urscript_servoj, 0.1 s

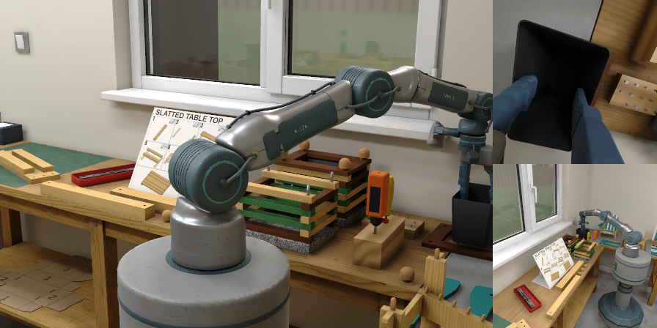R joints 46 65 40 0 75 -27, 555 -548 121, -1 0 -100, 33 94 0, 62. Torso joints 133. Base. Camera -1107 -351 647, 94 22 -27, 23 -97 0
servoj([0.8066, 1.1347, 0.7066, -0.0035, 1.3035, -0.4660])
rq_move(81)
set_torso([0.133])
set_base([0.000, 0.000, 0.0000])

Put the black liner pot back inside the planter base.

servoj([0.7951, 1.0319, 0.8077, 0.0012, 1.3049, -0.5154])
rq_move(68)
set_base([0.000, 0.000, -0.0001])
